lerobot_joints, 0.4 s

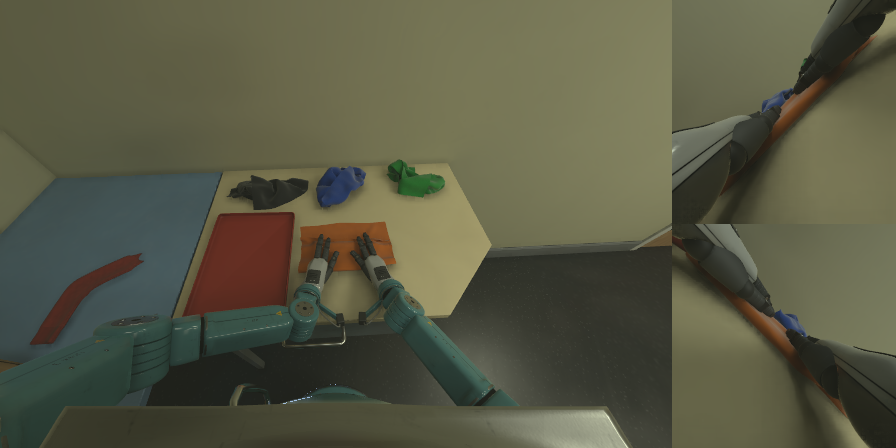R joints 4 10 -32 82 -39 -22 54, 473 -96 758, 43 9 -90, 88 19 44, 29, tips 56 104 74, 27 144 96, 4 153 102. L joints 35 17 -89 77 -38 -59 105, 467 42 757, 44 -5 -89, -89 9 -45, 30, tips 55 -104 74, 27 -144 96, 4 -153 102. Torso joints 378. Base. Head 0 52. Camera 121 0 1428, 62 0 -78, 0 -100 0
{"right_j1.pos": 4.1, "right_j2.pos": 9.7, "right_j3.pos": -31.6, "right_j4.pos": 82.1, "right_j5.pos": -39.5, "right_j6.pos": -22.1, "right_j7.pos": 53.8, "right_grip.pos": 31, "right_thumb_x.pos": 56.3, "right_thumb_y.pos": 104.1, "right_thumb_z.pos": 73.8, "right_index_x.pos": 26.7, "right_index_y.pos": 143.8, "right_index_z.pos": 96.3, "right_middle_x.pos": 4.0, "right_middle_y.pos": 153.1, "right_middle_z.pos": 102.1, "left_j1.pos": 35.4, "left_j2.pos": 17.1, "left_j3.pos": -89.1, "left_j4.pos": 77.0, "left_j5.pos": -37.8, "left_j6.pos": -59.4, "left_j7.pos": 104.7, "left_grip.pos": 31, "left_thumb_x.pos": 55.0, "left_thumb_y.pos": -104.0, "left_thumb_z.pos": 73.8, "left_index_x.pos": 26.9, "left_index_y.pos": -143.8, "left_index_z.pos": 96.1, "left_middle_x.pos": 4.0, "left_middle_y.pos": -153.2, "left_middle_z.pos": 101.7, "t1.pos": 378.4, "forward.pos": 0.0, "left.pos": 0.0, "turn_left.pos": 0.0, "pan.pos": 0.0, "tilt.pos": 51.5}

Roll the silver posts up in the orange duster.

{"right_j1.pos": 1.2, "right_j2.pos": 10.0, "right_j3.pos": -31.3, "right_j4.pos": 85.0, "right_j5.pos": -40.3, "right_j6.pos": -22.6, "right_j7.pos": 53.5, "right_grip.pos": 31, "right_thumb_x.pos": 55.9, "right_thumb_y.pos": 103.2, "right_thumb_z.pos": 74.9, "right_index_x.pos": 26.7, "right_index_y.pos": 142.8, "right_index_z.pos": 97.5, "right_middle_x.pos": 3.9, "right_middle_y.pos": 153.3, "right_middle_z.pos": 101.9, "left_j1.pos": 33.8, "left_j2.pos": 18.2, "left_j3.pos": -89.2, "left_j4.pos": 79.9, "left_j5.pos": -38.1, "left_j6.pos": -61.2, "left_j7.pos": 103.8, "left_grip.pos": 31, "left_thumb_x.pos": 54.0, "left_thumb_y.pos": -104.0, "left_thumb_z.pos": 74.8, "left_index_x.pos": 26.9, "left_index_y.pos": -143.1, "left_index_z.pos": 96.8, "left_middle_x.pos": 4.1, "left_middle_y.pos": -152.6, "left_middle_z.pos": 102.3, "t1.pos": 378.3, "forward.pos": 0.1, "left.pos": -0.1, "turn_left.pos": 0.0, "pan.pos": 0.0, "tilt.pos": 51.5}
